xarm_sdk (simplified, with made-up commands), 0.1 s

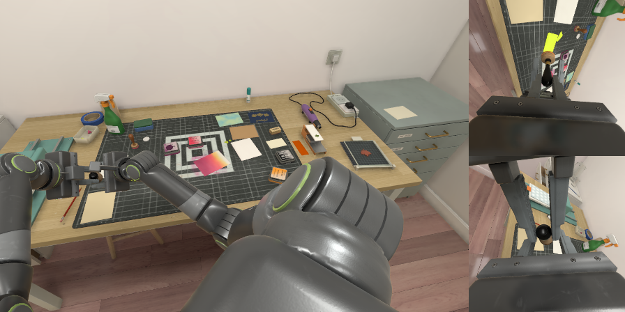R 706 -212 235, 84 31 -45, 54 -56 62, 46. L 677 -197 270, 23 -61 -76, 55 -56 62, 21. Camera 104 -70 764, 40 -59 -69, -83 -57 0
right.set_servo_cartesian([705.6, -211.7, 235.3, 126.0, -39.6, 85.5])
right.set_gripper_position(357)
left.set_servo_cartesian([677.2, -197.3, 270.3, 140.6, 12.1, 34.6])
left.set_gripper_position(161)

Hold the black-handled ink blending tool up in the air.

right.set_servo_cartesian([705.5, -211.0, 234.5, 126.1, -39.6, 85.4])
right.set_gripper_position(369)
left.set_servo_cartesian([677.2, -196.6, 270.8, 140.5, 12.1, 34.6])
left.set_gripper_position(2)
